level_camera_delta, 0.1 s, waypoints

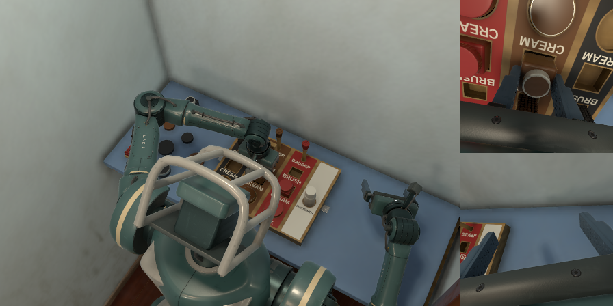R 349 1242 647, 5 55 84, 97 19 -18, 110. L -1 1304 754, 0 100 1, -86 0 51, 41. Base. Camera 1369, -6 84 53, 100 7 0

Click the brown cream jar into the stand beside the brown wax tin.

R500499500 L500512500500500500488 B500500500
